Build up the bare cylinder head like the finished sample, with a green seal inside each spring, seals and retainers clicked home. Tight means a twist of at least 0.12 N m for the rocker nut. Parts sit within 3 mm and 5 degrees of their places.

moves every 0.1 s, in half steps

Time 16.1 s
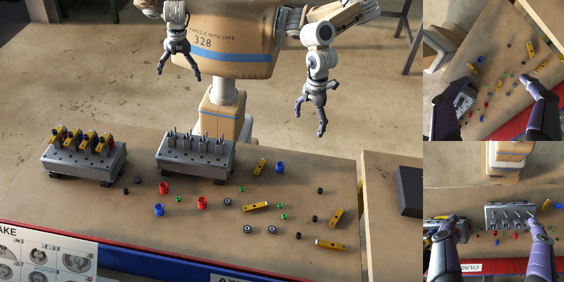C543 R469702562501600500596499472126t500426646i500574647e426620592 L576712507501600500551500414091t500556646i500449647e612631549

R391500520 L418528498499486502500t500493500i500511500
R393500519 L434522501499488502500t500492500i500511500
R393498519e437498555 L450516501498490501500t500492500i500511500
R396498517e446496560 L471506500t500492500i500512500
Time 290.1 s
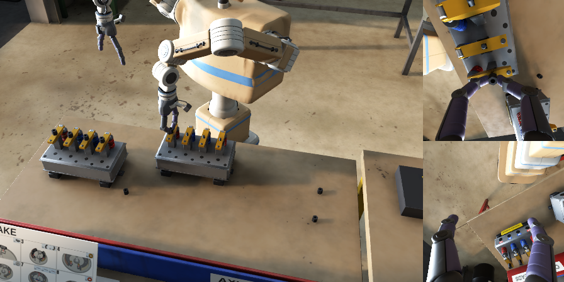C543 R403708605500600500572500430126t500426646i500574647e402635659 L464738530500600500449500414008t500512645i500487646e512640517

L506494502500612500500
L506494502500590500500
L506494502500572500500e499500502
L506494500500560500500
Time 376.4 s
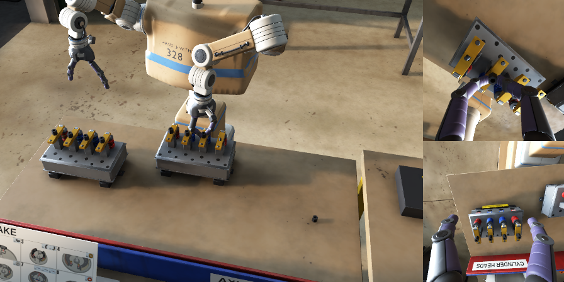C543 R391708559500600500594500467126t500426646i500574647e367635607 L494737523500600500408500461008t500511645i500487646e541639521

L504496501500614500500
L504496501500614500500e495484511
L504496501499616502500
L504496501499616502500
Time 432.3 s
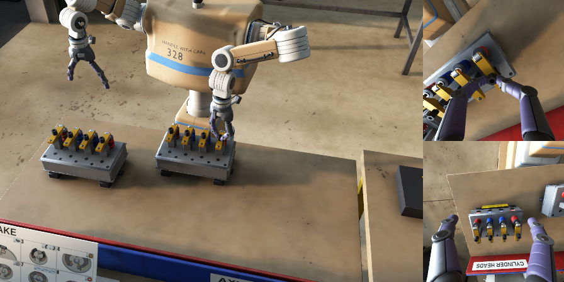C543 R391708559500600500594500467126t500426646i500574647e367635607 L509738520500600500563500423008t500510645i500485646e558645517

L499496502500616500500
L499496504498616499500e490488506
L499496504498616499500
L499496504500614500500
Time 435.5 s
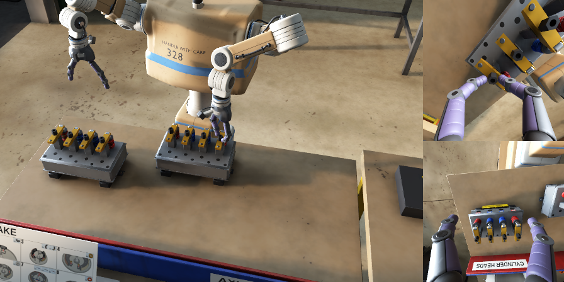C543 R391708559500600500594500467126t500426646i500574647e367635607 L508738521500600500437500578018t500516645i500481646e556638520

L499498502498390499500t500502500e497506495
L502498501498390499500t500503501i500499500
L499498502500388500500t500504501
L500498500499390502500t500503501e502508494
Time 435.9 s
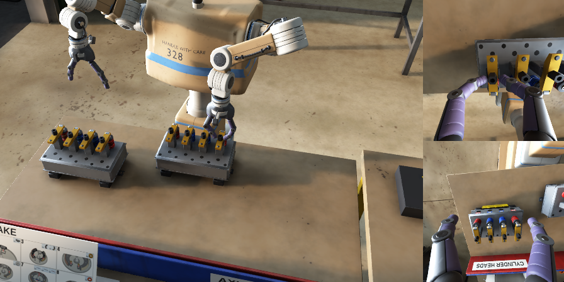C543 R391708559500600500594500467126t500426646i500574647e367635607 L508738521500600500400500510022t500519645i500480646e556640519

L502498501500390500500
L502498501500390500500
L502498501500392500500
L502498501500390500500e499506498
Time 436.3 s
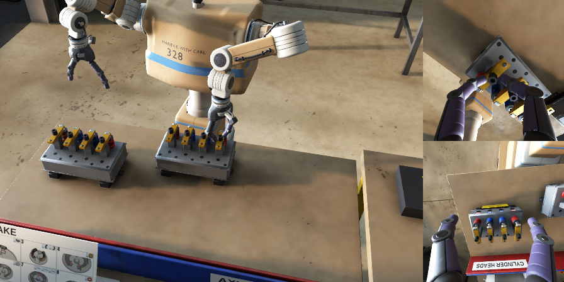C543 R391708559500600500594500467126t500426646i500574647e367635607 L508738520500600500424500435023t500520646i500480646e556642518

L502498501500390500500
L502496501500392500500
L504496501500390500500
L504498501500388500500e501506496
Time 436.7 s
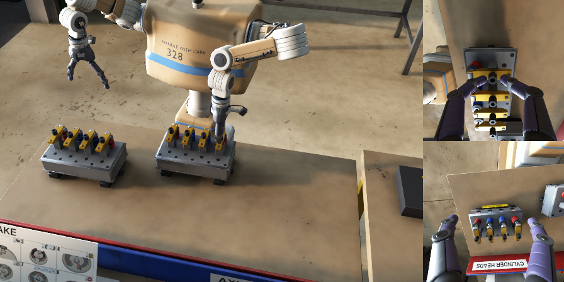C543 R391708559500600500594500467126t500426646i500574647e367635607 L508738520500600500492500400023t500520646i500480646e557643517

L504500501500390500500
L504498501500390500500
L504498501500390500500
L503498503500390500500e501506498
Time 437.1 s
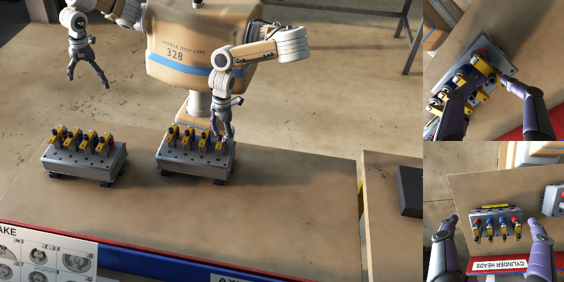C543 R391708559500600500594500467126t500426646i500574647e367635607 L509738520500600500559500419023t500520646i500480646e558645516

L503498503500390500500
L503498503500390500500
L503498503500390500500
L503498503500392500500e501504498
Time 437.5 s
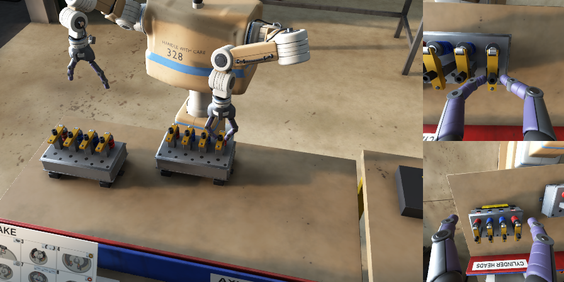C543 R391708559500600500594500467126t500426646i500574647e367635607 L509738520500600500600500495023t500520646i500480646e558646516

L501498504500400500500
L501496504500434500500
L501498502
L502498501499496502500
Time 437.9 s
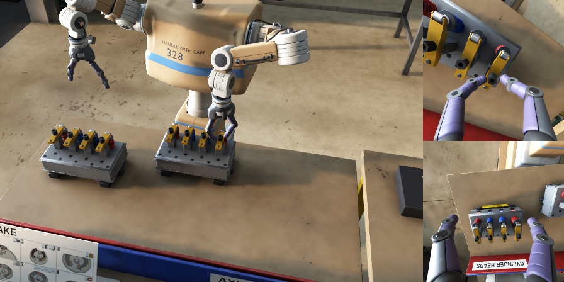C543 R391708559500600500594500467126t500426646i500574647e367635607 L509738520500600500594500533023t500520646i500480646e558647516

hold
hold
Lt500496500i500504500
hold
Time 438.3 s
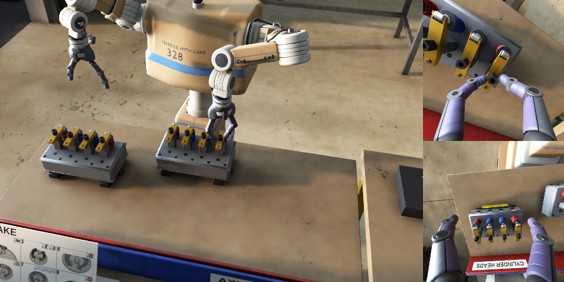C543 R391708559500600500594500467126t500426646i500574647e367635607 L509738520500600500594500533022t500519646i500481646e559647516

Lt500496500i500504500
Lt500496500i500504500
Lt500496500i500499500
Lt500496500i500499500
Lt500493497i500513495
Lt500476487i500537479
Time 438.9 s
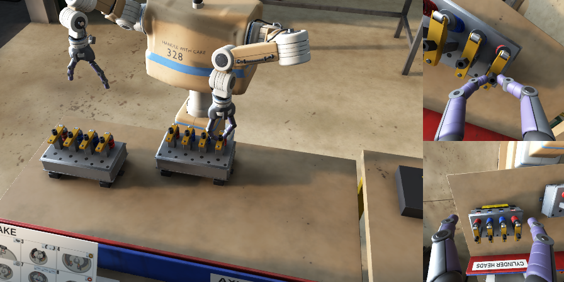C543 R391708559500600500594500467126t500426646i500574647e367635607 L509738520500600500594500533014t500513646i500483647e559647516

L501498502t500464474i500552458
Lt500461469i500554450
L501496502500502500500t500461469
L501496502500520500500t500462470
L501496502500542500500
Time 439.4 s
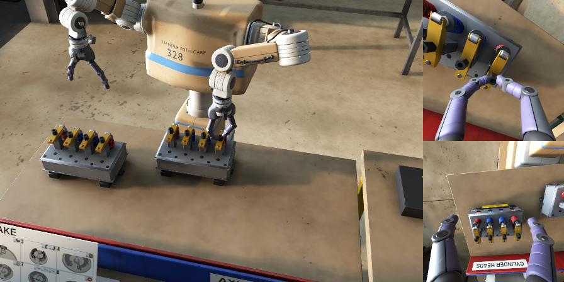C543 R391708559500600500594500467126t500426646i500574647e367635607 L509738520500600500596500528008t500511644i500486645e559647516

L502496501500572500500t500462471
L500496500498598499500e493490504
L500496500498612499500
L499496502501616498500
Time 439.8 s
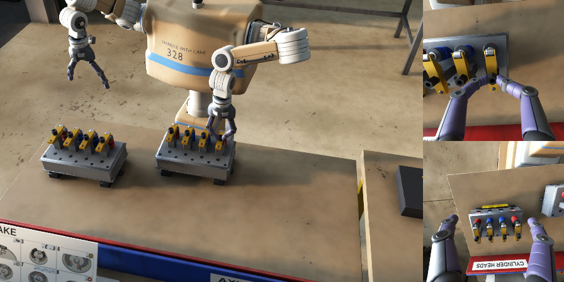C543 R391708559500600500594500467126t500426646i500574647e367635607 L509738520499600500594500465008t500511644i500486645e559646516

L499496502501616498500e491492504
L499496502500616500500
L499496502498618499500
L501496502498618499500e493490504
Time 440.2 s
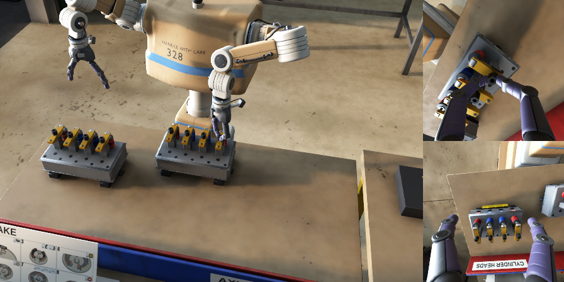C543 R391708559500600500594500467126t500426646i500574647e367635607 L509738520500600500537500407008t500511644i500486645e558644517

L501496504500618500500
L501496504500614500500
L501496502500616500500e495490505
L501496504498616499500
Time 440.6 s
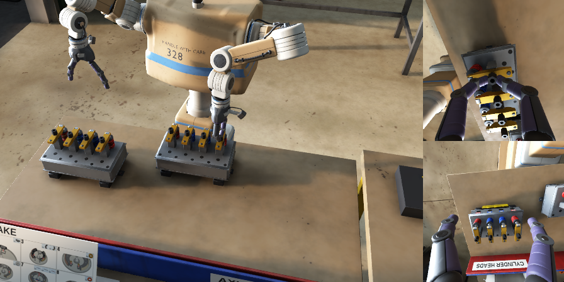C543 R391708559500600500594500467126t500426646i500574647e367635607 L508738520500600500456500410008t500511644i500486645e557643518

L501496504498618501500
L503496503499618502500
L503496503500616500500e498490506
L503496503500616500500
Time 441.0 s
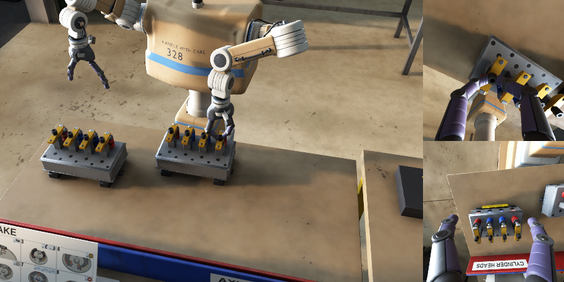C543 R391708559500600500594500467126t500426646i500574647e367635607 L508738520500600500403500474008t500511644i500486645e556641519

L503496503500614500500
L503496503499614502500e498490506
L503496503499618502500
L503496503499618502500
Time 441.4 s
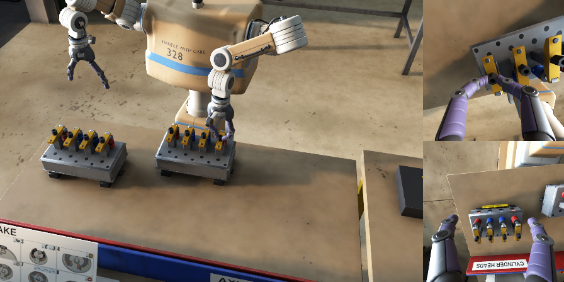C543 R391708559500600500594500467126t500426646i500574647e367635607 L508738521500600500416500554008t500511644i500486645e555639520

L504496501500616500500
L504496501500614500500e498492506
L504496501500616500500
L504496501500610500500
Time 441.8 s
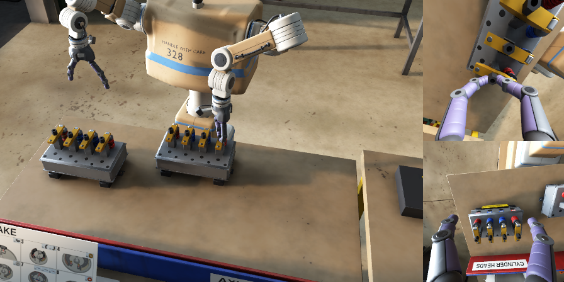C543 R391708559500600500594500467126t500426646i500574647e367635607 L509738521500600500484500599008t500511644i500486645e555637521

L504496501500578500500
L502496501500542500500
L502496501500516500500
hold
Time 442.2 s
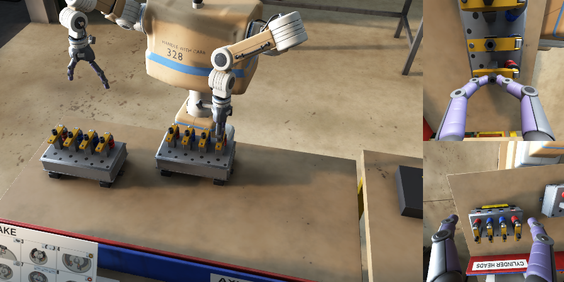C543 R391708559500600500594500467126t500426646i500574647e367635607 L509738521500600500522500598008t500511644i500486645e555637521

hold
Lt500470480i500546466
L501496502502496501500t500489495i500519492
L501496502502488501500t500501500i500499500
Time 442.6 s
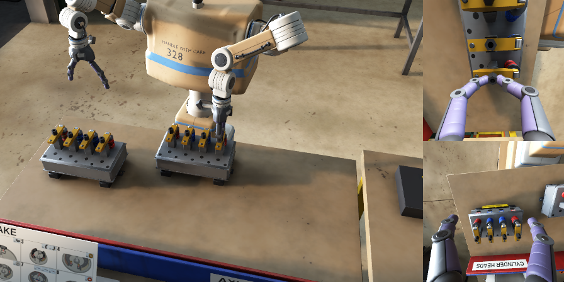C543 R391708559500600500594500467126t500426646i500574647e367635607 L509738521500600500521500598009t500512644i500486646e555637521

L501496502500474500500t500503500i500497500
L501496502500442500500t500503500i500496500e498500499
L501498502500410500500
L499498502500394500500
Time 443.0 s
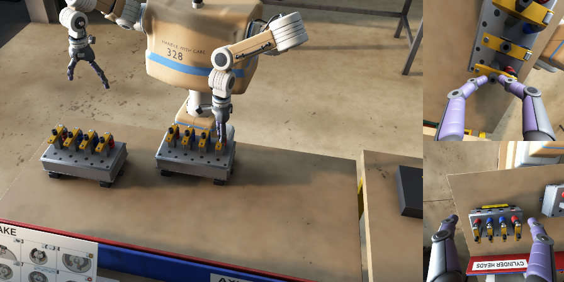C543 R391708559500600500594500467126t500426646i500574647e367635607 L509738521500600500483500598017t500516645i500482646e555637521

L499498502500388500500e499508496
L499498502500390500500
L499498502498390499500t500502500
L500498500498390499500t500503500
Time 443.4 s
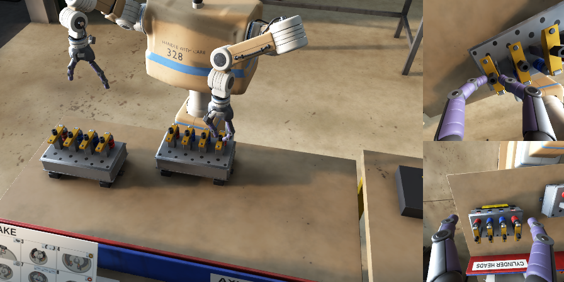C543 R391708559500600500594500467126t500426646i500574647e367635607 L508738521500600500412500548019t500517645i500481646e555639520

L500498500499388502500t500504501i500499501e501506496
L502498501499390502500
L502498501500388500500i500499500
L502498501500390500500
